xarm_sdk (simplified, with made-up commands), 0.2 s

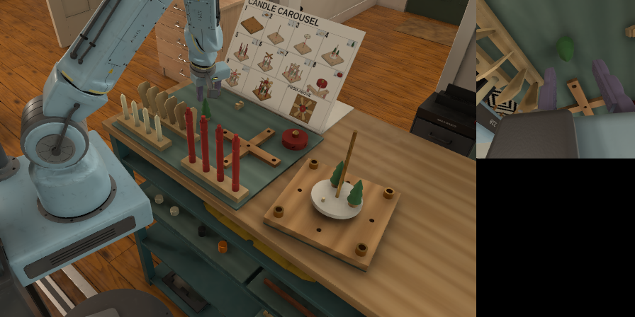R 470 136 100, 1 17 -99, 100 -7 0, 44. Base. Camera -30 -710 710, 45 61 -65, 81 -59 1
arm.set_servo_cartesian([470.3, 135.6, 99.9, 179.9, -9.9, 86.2])
arm.set_gripper_position(517)
base.move(0.0, 0.0, 0.0)

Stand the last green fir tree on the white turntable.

arm.set_servo_cartesian([470.0, 140.3, 75.0, 180.0, -9.8, 86.2])
